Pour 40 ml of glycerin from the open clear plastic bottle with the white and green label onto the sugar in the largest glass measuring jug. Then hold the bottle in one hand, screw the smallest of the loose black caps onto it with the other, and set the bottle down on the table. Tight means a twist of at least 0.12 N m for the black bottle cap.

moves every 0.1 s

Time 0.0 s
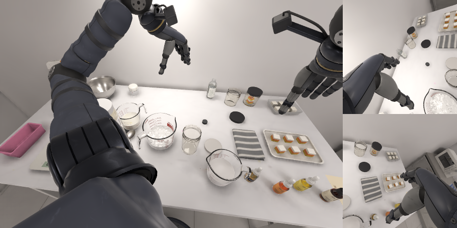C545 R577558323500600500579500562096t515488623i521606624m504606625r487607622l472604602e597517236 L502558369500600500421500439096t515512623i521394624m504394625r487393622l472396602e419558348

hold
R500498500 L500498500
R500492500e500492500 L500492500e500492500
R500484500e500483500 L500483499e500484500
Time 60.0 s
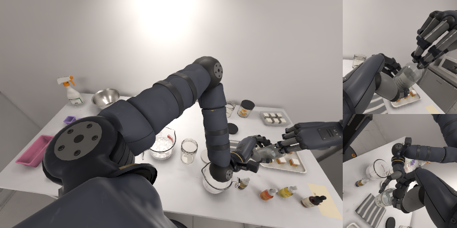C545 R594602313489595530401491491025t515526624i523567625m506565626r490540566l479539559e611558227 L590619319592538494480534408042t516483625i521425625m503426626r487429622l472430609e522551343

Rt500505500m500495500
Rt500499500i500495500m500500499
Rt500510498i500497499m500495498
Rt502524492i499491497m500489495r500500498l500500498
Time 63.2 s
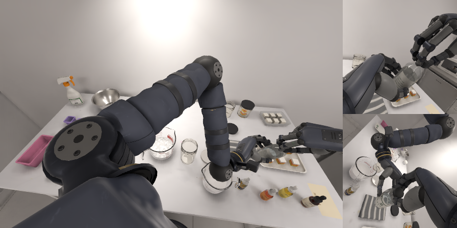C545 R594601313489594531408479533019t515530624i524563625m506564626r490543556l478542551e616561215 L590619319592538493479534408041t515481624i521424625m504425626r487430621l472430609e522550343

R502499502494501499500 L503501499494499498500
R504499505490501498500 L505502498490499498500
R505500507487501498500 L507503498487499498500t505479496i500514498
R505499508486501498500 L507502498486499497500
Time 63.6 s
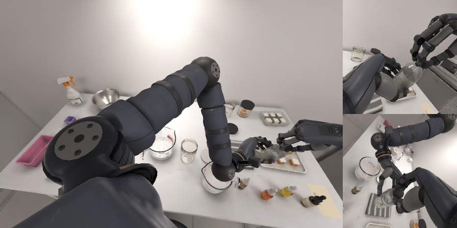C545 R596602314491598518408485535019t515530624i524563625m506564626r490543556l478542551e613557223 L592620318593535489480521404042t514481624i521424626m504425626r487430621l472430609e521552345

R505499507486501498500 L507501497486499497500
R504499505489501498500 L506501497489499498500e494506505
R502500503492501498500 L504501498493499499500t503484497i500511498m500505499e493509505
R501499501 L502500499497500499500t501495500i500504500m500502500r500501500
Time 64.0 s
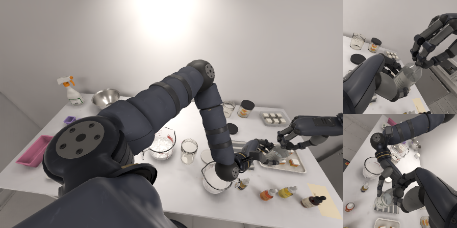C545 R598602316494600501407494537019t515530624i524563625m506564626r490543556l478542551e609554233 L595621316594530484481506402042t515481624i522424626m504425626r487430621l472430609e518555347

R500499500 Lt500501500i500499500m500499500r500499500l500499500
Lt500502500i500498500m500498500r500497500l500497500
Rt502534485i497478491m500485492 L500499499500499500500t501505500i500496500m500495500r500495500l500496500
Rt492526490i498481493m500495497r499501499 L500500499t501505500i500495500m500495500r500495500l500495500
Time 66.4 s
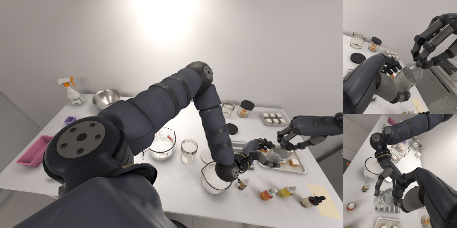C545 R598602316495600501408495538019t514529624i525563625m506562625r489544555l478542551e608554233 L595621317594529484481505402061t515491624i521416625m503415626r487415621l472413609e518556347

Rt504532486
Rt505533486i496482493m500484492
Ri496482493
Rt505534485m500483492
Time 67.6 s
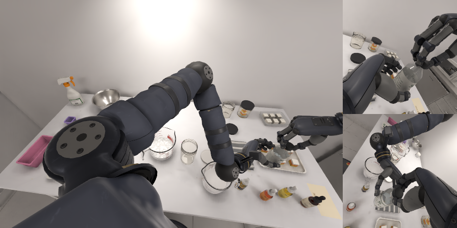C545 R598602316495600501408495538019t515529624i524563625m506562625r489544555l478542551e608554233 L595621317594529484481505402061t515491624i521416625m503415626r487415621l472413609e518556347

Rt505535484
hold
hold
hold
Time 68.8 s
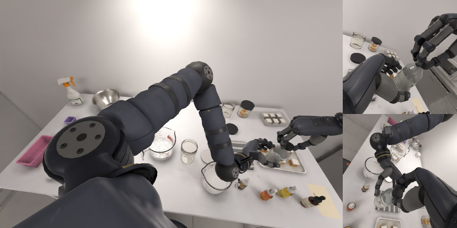C545 R598602316495600501408495538019t516528624i525563625m507562625r489544555l478542551e608554233 L595621317594529484481505402061t515491624i521416625m503415626r487415621l472413609e518556347

hold
Rt502528489i496484494m499487495
Rt502529489
Rt502530488
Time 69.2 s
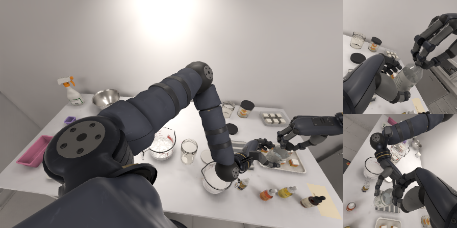C545 R598602316495600501408495538019t516529624i523563625m506562626r489544555l478542551e608554233 L595621317594529484481505402061t515491624i521416625m503415626r487415621l472413609e518556347

Rm500486494
hold
Rt501525491i498486495m500488495
hold
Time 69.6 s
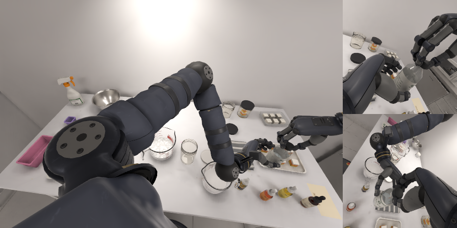C545 R598602316495600501408495538019t516529624i523563625m507562626r489544555l478542551e608554233 L595621317594529484481505402061t515491624i521416625m503415626r487415621l472413609e518556347

hold
hold
hold
hold
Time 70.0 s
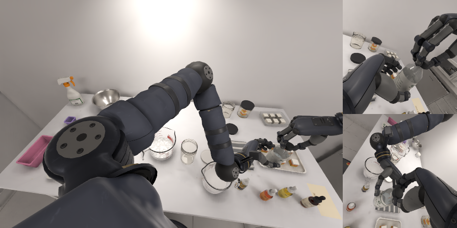C545 R598602316495600501408495538020t516528624i523563625m507562626r489544555l478542551e608554233 L595621317594529484481505402061t515491624i521416625m503415626r487415621l472413609e518556347

hold
hold
L502500498t500499500i500501500m501502500r501501500l500501500
L504500497t500497500i500503500m501503500r501502500l500502500
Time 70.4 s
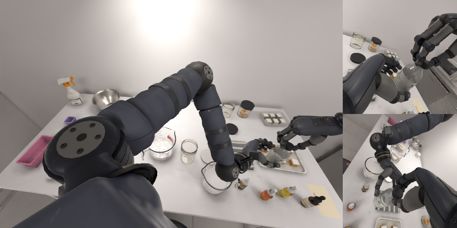C545 R598602316495600501408495538020t516528624i523563625m507562626r489544555l478542551e609554233 L595621316594529484481505402060t515491624i521416625m504415626r487416621l473413609e518556347

L504500497t500494500m500501499l500502500
L503499498t500498500m500502500
Lm500501500
hold
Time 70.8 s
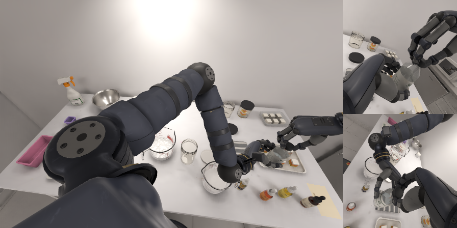C545 R598602316495600501408495538020t516528624i523563625m507562626r489544555l478542551e608554233 L597621315594529484481505402054t515488624i521418625m504418625r488417621l473415610e519557346

L500500500t500496500i500504500m500504500r500504500l500503500
Lt500495500i500505500m500505500r500505500l500504500
Li500505500m500505500r500505500
Lt500496500i500505500m500505500r500505500l500503500
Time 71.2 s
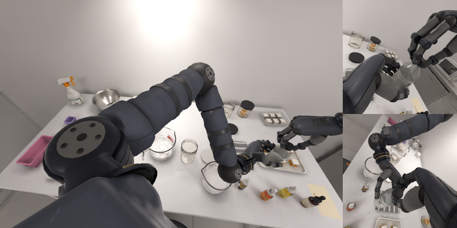C545 R598602316495600501408495538020t516528624i523563625m507562626r489544555l478542551e608554233 L597621315594529484481505402047t515485624i521422625m504422625r488422621l473419610e519557346

Lt500501500i500499500m500502500r500505500l500503500
Lt501493499i500503499r500505500l500506500
Lt501485498i500506499m500503499
Lt501479496i500510498m500504498
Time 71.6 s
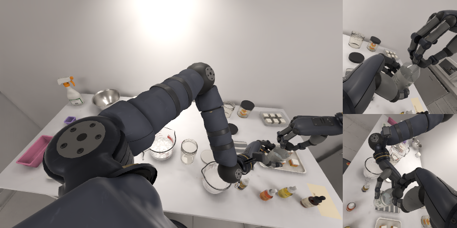C545 R598602316495600501408495538020t516529624i523563625m507562626r489544555l478542551e609554233 L597621315594529484481505402045t515484624i521424625m504424626r488426621l472425610e519557346

Li500509499
Lt501479496i500511499m500506499r500503499l500502500
Lt501480496
hold
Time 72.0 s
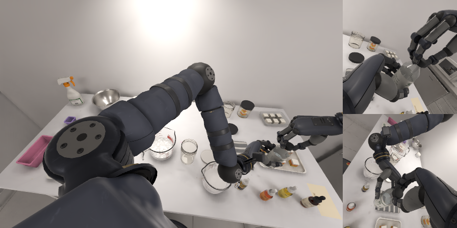C545 R598602316495600501408495538020t516528624i523563625m507562626r489544555l478542551e608554233 L597621315594529484481505402044t515483624i521424625m504424625r488426621l472427610e519557346

hold
hold
hold
hold
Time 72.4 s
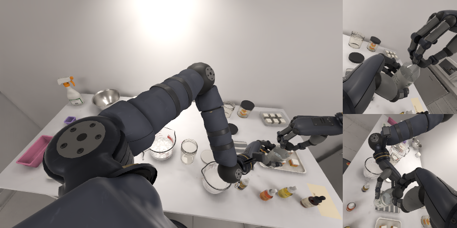C545 R598602316495600501408495538020t516528624i523563625m507562626r489544555l478542551e608554233 L597621315594529484481505402043t515483624i521424625m504424625r488426621l472427610e519557346

hold
hold
hold
R500499500500501500500
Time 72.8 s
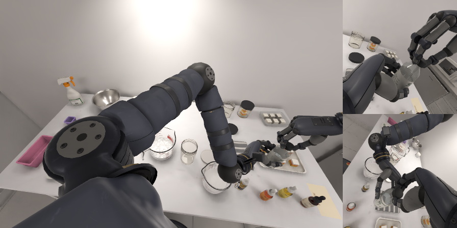C545 R598602316495600501408495538020t516528624i523563625m507562626r489544555l478542551e608554233 L597621315594529484481505402043t515483624i521424625m504424625r488426621l472427610e519557346

R500499500499507501500
R500499500499515501500
R500499499499519500500
R500499499499520500500t503529489i498485494m499486493
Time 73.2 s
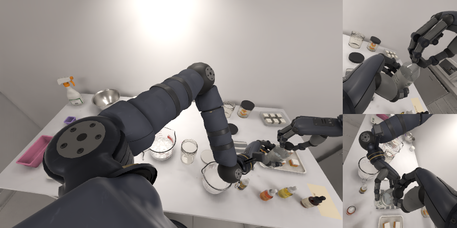C545 R598602316494600500416495554020t513529624i524563625m507563626r489544555l478542551e611553228 L597621315594529484481505402043t515483624i521424625m504424626r488426621l472427610e519557346

R499499499499519500500t505532487i497483494m499484492
R499500500499516500500t508535485i497482493m499482491
R500499500500510500500m499481491 L499500500
R500499500t512535485
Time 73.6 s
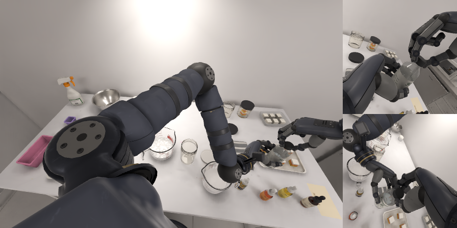C545 R598602316494600500430495572018t509529624i525562625m507563626r489544555l478542551e614551222 L597621315594529483481505402043t515482624i521424626m504424626r488426621l472427610e519557346

hold
hold
Rt514535485
hold
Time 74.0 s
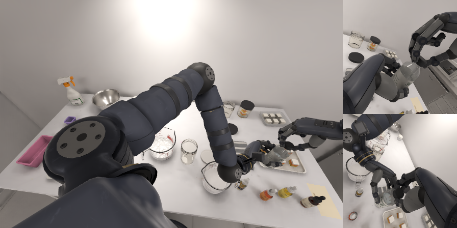C545 R598602316494600501430495572018t509529624i525561625m507563626r489544555l478542551e614551222 L597621315594529483481505402043t515482624i521424626m504424626r488426621l472427610e519557346

R500499500
Rt514536484i496483493
Lt500481497i499512498m500507498
R500499500
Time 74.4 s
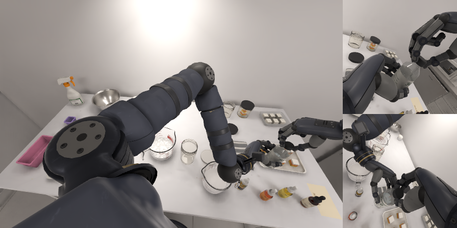C545 R598602316494600501430495572018t510529624i525561625m507563626r489544555l478542551e614551222 L597621315594529483481505402043t515482624i521424626m504424626r488426621l472427610e519556346

Rt515536484i495482493
hold
hold
Rt516536483i497481492
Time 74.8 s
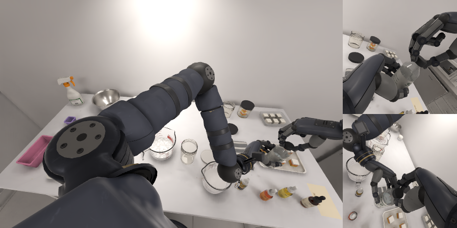C545 R598602316494600501430495571019t511529624i523563625m507563626r489544555l478542551e614551222 L597621315594529483481505402043t515482624i521424626m504424626r488426621l472427610e519556346

hold
hold
hold
R500499500
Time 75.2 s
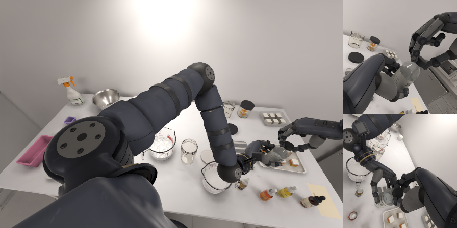C545 R598602316494600501430495571019t515529624i525562625m507563626r489544555l478542551e614551222 L597621315594529483481505402043t515482624i521424626m504424626r488426621l472427610e519556346

hold
hold
Rt511532487i496482493m498483492
Rt506516496i498492498m499492497
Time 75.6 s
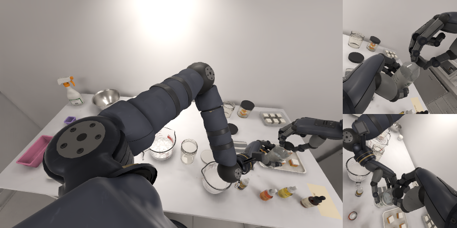C545 R598602316494600501430495571019t515529624i525562625m506563626r489544555l478542551e614551222 L597621315594529483481505402043t515482624i521424626m504424626r488426621l472427610e519556346

Rt500499500i500501500m501500500
Rt500498500i500502500m501502500
Rt501498500i500504500m501503500
Rt501497500i500504500m500503500
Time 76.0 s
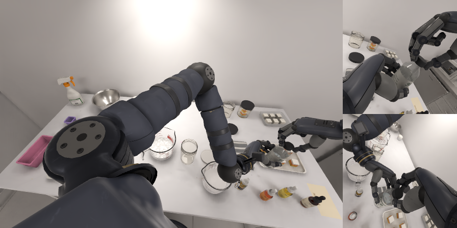C545 R598602316494600501431495572025t514526625i526565625m507565626r489544555l478542551e614551222 L597621315594529483481505402043t515482624i520424626m504424625r488426621l472427610e519557346

Rt501492500i499509500m500508500r500499502l500499501
Ri499508500m500508499r501497504l501498505
Rt500496500m499506499r500498504l500499504
Ri499502500r500498507l501498504
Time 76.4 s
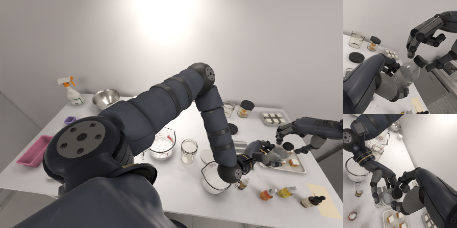C545 R598602316494600501431495572040t515519625i525573625m507574625r490541559l478540554e614551222 L597621315594529484481505402043t515483624i520425626m504424625r488426621l472427610e519557346

Rl501499504
R500495500t500499500i499502500m500502500l501499504
R500487500r500500502l500500502
R500483500i500502500r500500502l500500501
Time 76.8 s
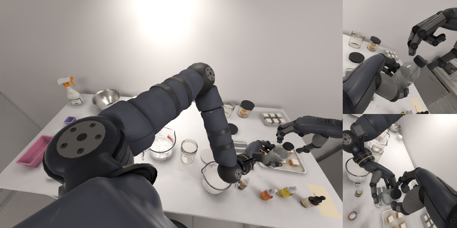C545 R598600316494600501431495572042t515518625i524575625m506576625r490540565l479539559e614550222 L597621315594529484481505402043t515483624i520425626m504424625r488426621l472427610e519557346

R500483499l500500501
R501487500
R500494500
hold
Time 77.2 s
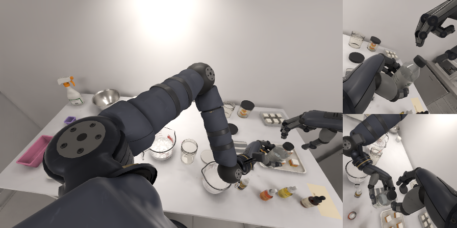C545 R598595316494600501431496572043t515518625i524576625m506576625r490540566l478539560e614547222 L597621315594529484481505402043t515483624i520425626m504424625r488426621l472427610e519557346

hold
hold
hold
hold
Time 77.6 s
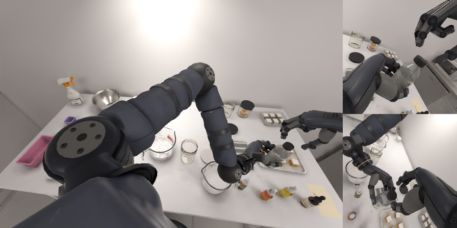C545 R598595316494600501431495572043t515518625i524576625m506576625r490540566l478539560e613547222 L597621315594529484481505402043t515483624i520425626m504424625r488426621l472427610e519557346

hold
hold
hold
hold
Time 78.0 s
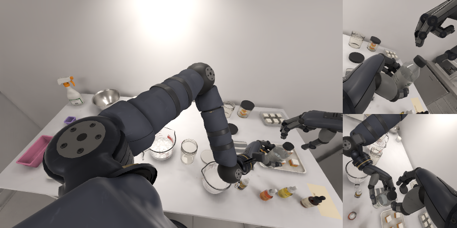C545 R598595316494600501431495572043t515518625i524576625m506576625r490540566l478539560e613547222 L597621315594529484481505402043t515483624i520425626m504424625r488426621l472427610e519557346

hold
R500500499 L499499501
R501496495 L497500505500501500500e492499507
R504491490 L494500511500503500500e484501512
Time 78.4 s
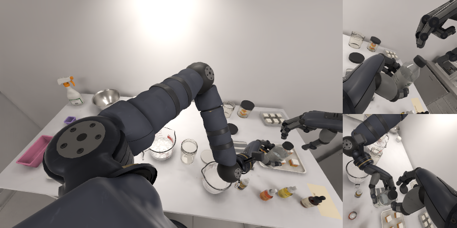C545 R598594315494600501431495572043t515518625i524576625m506576625r490540566l478539560e614547221 L596621316594529483481505402043t515483624i520425626m504424625r488426621l472427610e517556347

R507483482 L488500521500505500500e469502521
R509477475 L483500531500507499500e452503529
R510475472 L479500539499510499500e437505531
R510476473 L476499544500511499500e429507527
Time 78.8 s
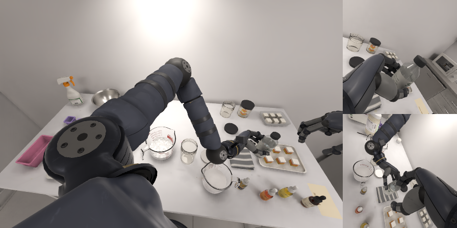C545 R602585306494600501431495572043t515518625i524576625m506576625r490540566l478539560e616543212 L590621328592528473471505404043t514483624i520425626m504424625r488426621l472427610e499558358

R507481479 L475499546500511499500t500480496i500511498r500502500e426509520
R505488486 L475500546500512499500e428511512
R503494494 L476502546500512499500e435512505
L476505545500511500500e451510500
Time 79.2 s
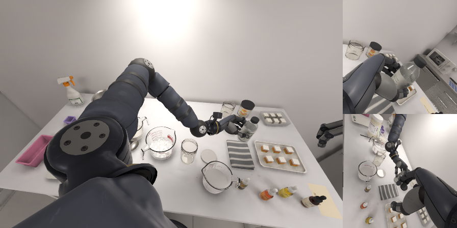C545 R605579299494600501431495572043t515518625i524576625m506576625r490540566l478539560e617540206 L580621347586527458455506411043t514483624i521425625m504424625r487426621l472427610e469562364

R500500500 L479512542500510500500e472507498
L482521537500511500500e494506499
L486532530500511500500e508513499
L489538524500511499500e515522497
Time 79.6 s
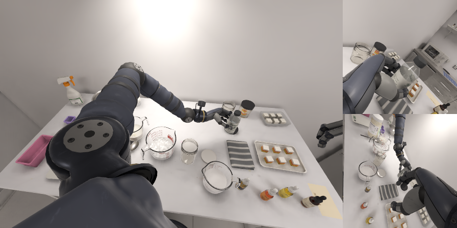C545 R605579299494600501431496572043t515518625i524576625m506576625r490540566l478539560e617540206 L572629363579527445441506419043t513483624i521425625m504424625r487425621l472427610e464565363

L489541521500511499500e520528494
L490541520500511500500e524532491
L491536516500509500500
L493531512500506500500t502480496
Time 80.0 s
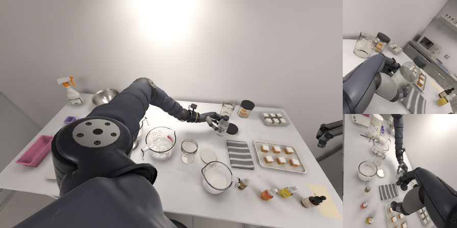C545 R605579299494600501431496572043t515518625i524576625m506576625r490540566l478539560e617541206 L567647371569526433429506430043t513483624i521425625m504424625r487425621l472427610e474579359

L497522507500503500500
L499516503
L500512501
L499509501
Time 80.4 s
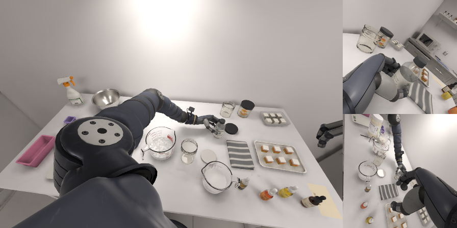C545 R605579299494600501431495572043t515518625i524576625m506576625r490540566l478539560e617541206 L566656373567526431427506432043t514483624i521425625m504424625r487426621l472427610e479587355

L499506500
L500504500
hold
hold
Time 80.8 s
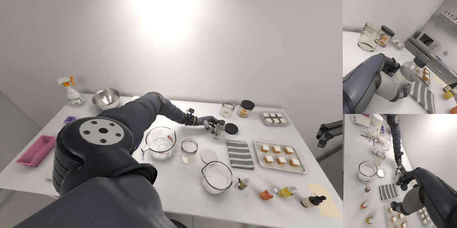C545 R605579299494600501431495572043t515518625i524576625m506576625r490540566l478539560e617541206 L566658373567526431427506432043t514483624i521425625m504424625r487426621l472427610e481589354

hold
hold
hold
hold
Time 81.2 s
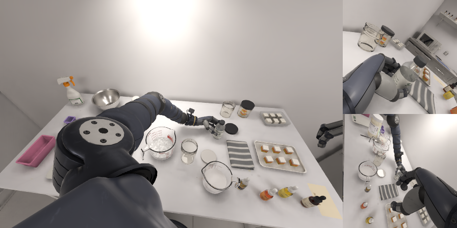C545 R605579299494600501431495572043t515518625i524576625m506576625r490540566l478539560e617541206 L566658373567526431427506431043t514483624i521425625m504424625r487426621l472427610e481589354

hold
hold
hold
hold
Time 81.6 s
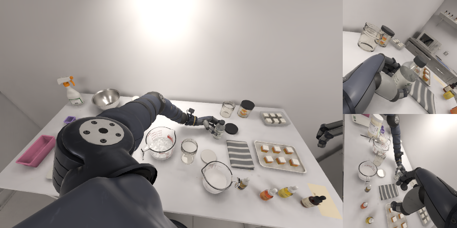C545 R605579299494600501431495572043t515518625i524576625m506576625r490540566l478539560e617541206 L566658374567526431427506431043t514483624i521425625m504424625r487426621l472427610e481589354

Lt502480496m501506499
hold
hold
hold
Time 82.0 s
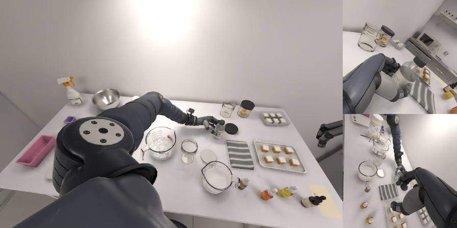C545 R605579299494600501431495572043t515518625i524576625m506576625r490540566l478539560e617541206 L566658374567526431427506431043t515483624i521425625m504424626r487426621l472427610e481589354

hold
hold
hold
L500501500
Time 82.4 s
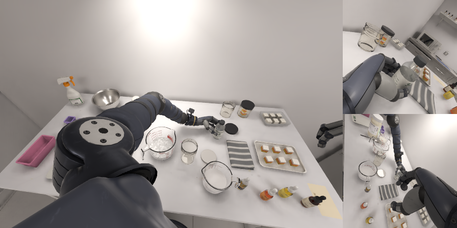C545 R605579299494600501431495572043t515518625i524576625m506576625r490540566l478539560e617541206 L566658374567526431427506431043t515483624i521425625m504424626r487426621l472427610e481589354

L500502500t501485498i500508499m500504499
Lt500495500i500503500m500501500r500501500
Lt499501500i500499500m500499500r500499500l500499500
Lt499502500i500498500m500498500r500497500l500497500
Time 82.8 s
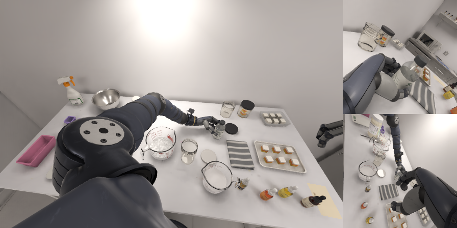C545 R605579299494600501431495572043t515518625i524576625m506576625r490540566l478539560e617541206 L566658374567526431427506431046t515484625i521424626m504423626r488426621l472427610e481590354

Lt499503500i500497500m500497500r500496500l500496500
Lt499503500i500496500m500496500r500495500l500495500
Lt500510500i500489500m500489500r500488500l500485499
Lt500510500i500489500m500489500r500488500l500485499
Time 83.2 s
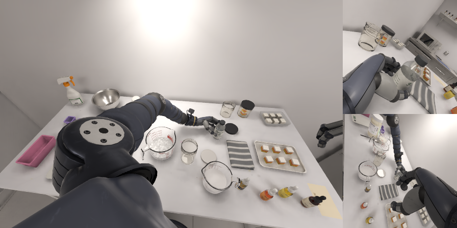C545 R605579299494600501431495572043t515518625i524576625m506576625r490540566l478539560e617541206 L566658374567526431427506431056t515489625i521418626m504418626r487419622l472419610e481590354

hold
hold
L499500500t500502500i500498500m500498500r500497500l500498499
L498499502r500498500
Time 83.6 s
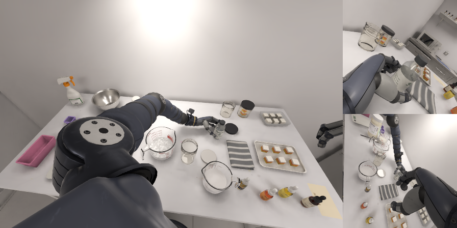C545 R605579299494600501431495572043t515518625i524576625m506576625r490540566l478539560e617541206 L566658374567526431427506431072t515497625i521410626m504410626r487410621l472408608e481590354

L495497505t500502500i500498500m500498500r500497500l500497499
L491494510
L487490514t500502500i500498500m500498500r500498500e490496504
L482484518e485491507
